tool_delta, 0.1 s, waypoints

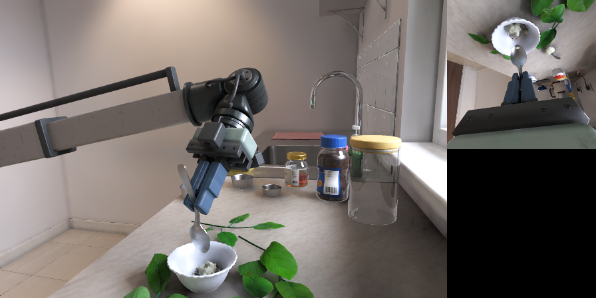R -43 156 441, -38 71 -59, 84 1 -54, 8. Camera 288, -1 17 98, 100 4 0

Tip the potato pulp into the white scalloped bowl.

R479486500499537498492
